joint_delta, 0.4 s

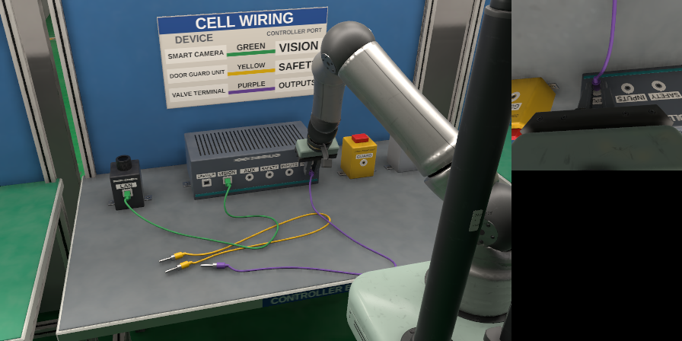R joints -37 49 -35 102 64 21 -40, 644 101 863, 41 0 -91, 0 100 0, 14. Torso joints 540. Base. Camera -516 529 1558, 85 -19 -49, -23 -97 -1

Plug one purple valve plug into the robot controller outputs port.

R509489517511513478479486 B500500500
